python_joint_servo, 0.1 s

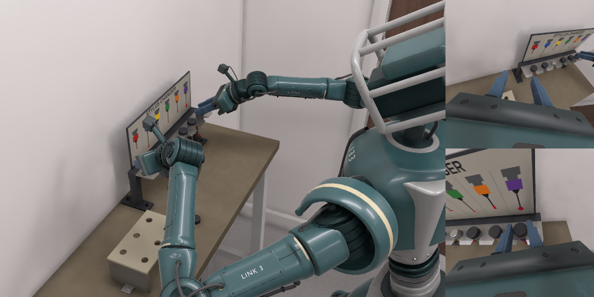R joints 74 34 -73 76 -125 40 24, 711 -134 156, 76 35 -54, 42 -91 0, 29. L joints 61 62 -43 120 -123 69 36, 540 246 260, 79 -22 -57, -27 -96 0, 48. Torso joints 394. Base. Camera -194 880 982, 51 -63 -59, -78 -63 1
right.servo_j([1.295, 0.586, -1.279, 1.328, -2.182, 0.695, 0.425])
right.gripper.move(0.029)
left.servo_j([1.063, 1.088, -0.750, 2.102, -2.144, 1.197, 0.624])
left.gripper.move(0.048)
torso.move(0.394)
base.move(0.000, 0.000, 0.000)

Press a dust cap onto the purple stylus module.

right.servo_j([1.276, 0.582, -1.281, 1.317, -2.195, 0.676, 0.426])
right.gripper.move(0.000)
left.servo_j([1.064, 1.086, -0.751, 2.099, -2.144, 1.197, 0.622])
